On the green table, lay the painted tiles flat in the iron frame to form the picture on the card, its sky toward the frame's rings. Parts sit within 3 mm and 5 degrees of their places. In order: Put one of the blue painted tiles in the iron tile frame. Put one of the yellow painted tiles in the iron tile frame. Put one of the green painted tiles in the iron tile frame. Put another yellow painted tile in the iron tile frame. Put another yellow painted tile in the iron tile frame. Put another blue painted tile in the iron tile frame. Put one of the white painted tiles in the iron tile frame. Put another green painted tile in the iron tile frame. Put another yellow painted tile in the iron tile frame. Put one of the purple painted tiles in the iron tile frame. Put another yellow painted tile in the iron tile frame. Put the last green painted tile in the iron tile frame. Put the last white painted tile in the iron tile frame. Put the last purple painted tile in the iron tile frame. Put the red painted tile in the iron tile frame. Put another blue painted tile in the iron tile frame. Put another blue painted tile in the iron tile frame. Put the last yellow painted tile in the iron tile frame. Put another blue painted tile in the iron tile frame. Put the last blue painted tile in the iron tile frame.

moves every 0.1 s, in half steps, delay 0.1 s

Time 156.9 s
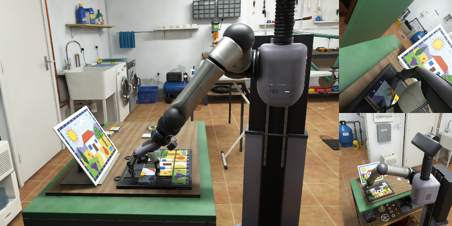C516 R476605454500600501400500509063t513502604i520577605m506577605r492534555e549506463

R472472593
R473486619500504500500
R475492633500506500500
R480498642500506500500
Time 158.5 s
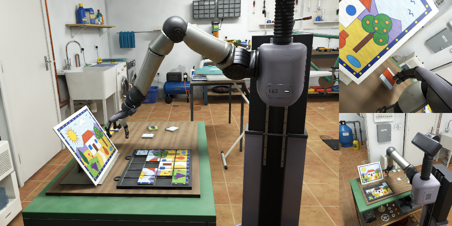C516 R441603529501600500402501522063t513502604i520577605m506577605r492534555e506499506

R432522501
R459516498
hold
hold
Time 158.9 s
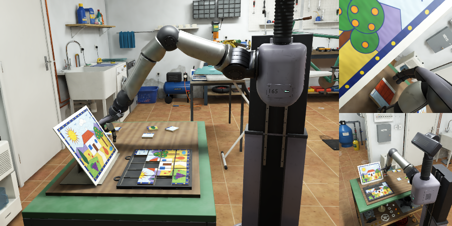C516 R429607530500600500403500523063t513502604i520577605m506577605r492534555e500506515

hold
hold
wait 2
R503498497
hold
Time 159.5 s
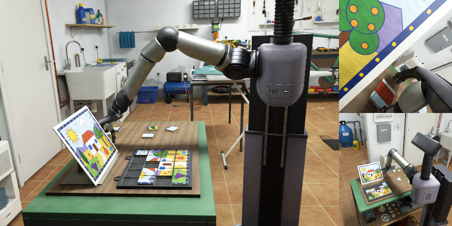C516 R429607530500600500403500523063t513502604i520577605m506577605r492534555e500507515

hold
hold
hold
R503510500
R503522500
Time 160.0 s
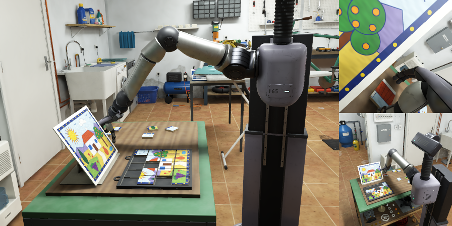C516 R429607529500600500403500523063t513502604i520577605m506577605r492534555e500507514

R503526500
R503522500
R503512500
hold
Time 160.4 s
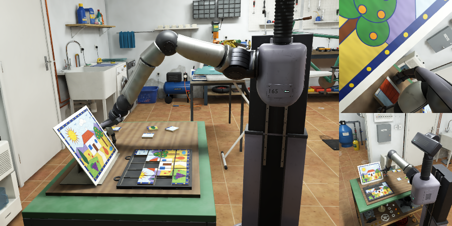C516 R429611529500600500403500523063t513502604i520577605m506577605r492534555e499510513

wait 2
Rt500505500i500496500m500496500
Rt500511500i500489500m500489500
Rt500505500i500498500m500498500
Ri500499500m500498500
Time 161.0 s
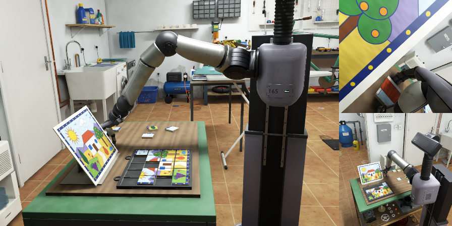C516 R429612529500600500403500523055t513506604i520573605m506573605r492534555e499511513

Rt500499500i500499500m500498500
Rt500505500i500496500m499496500
Rt500510500i499494500m499494499r500500498
Rt500505500i500495500m500496500r500499500
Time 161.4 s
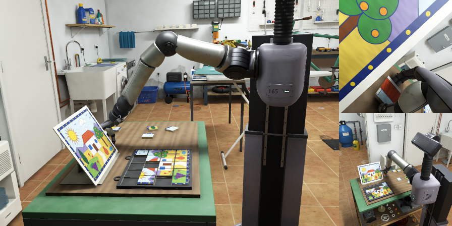C516 R429612529500600500403500523049t513508604i520570606m506570606r492534555e499511513

Rt500503500i500499500m500498500
Rt500507499i500497499m500496499r500500499
Rt500511499i499495500m500494499r500500497
hold
R502496499t501512499i500494500m500493499r500500498
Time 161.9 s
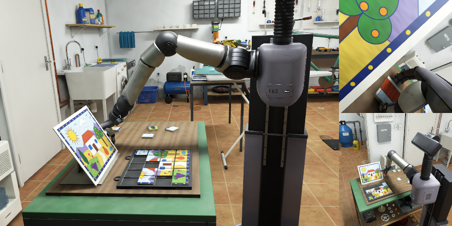C516 R429612529500600500403500523046t513510605i520569605m505569605r492534554e499511513

R502486499r500500498
R504474499500498500500i500494499r500500498
R520462504501490502500r500500498
R539456508501476502500e518452508
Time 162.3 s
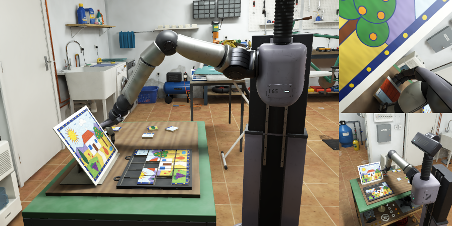C516 R429610529500600500403500523045t513510605i520568606m505568605r492534551e499509513

R563458512501460502500r500501498
R583464510500446503500
R596474507500434503500
R598484500500424503500
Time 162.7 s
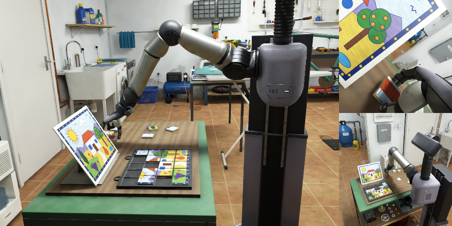C516 R438603531499600501400499503045t513510605i520568605m505568605r492534549e503500514

R593492491497418503500r500501499
R585496485497416503500
R574498476497416503500
R566500469497416503500
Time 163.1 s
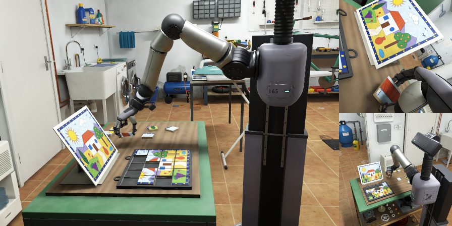C516 R453601530496600499409496458045t513510605i520568605m505568605r492535548e505496516

R555500460497416503500
R549500455497416500500
R539500450497416500500
R534498444496416501500e493512498
